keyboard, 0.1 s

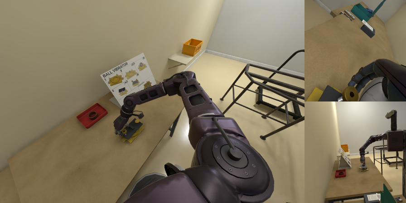R -163 552 258, 0 100 0, -71 0 -70, 21, tips 13 22 104, 20 55 105, 5 55 105, -9 35 47, -18 35 43. Base. Head -34 49. Camera 640, 0 75 66, 100 0 0

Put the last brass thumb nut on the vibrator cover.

> a1 f2 s1 x15
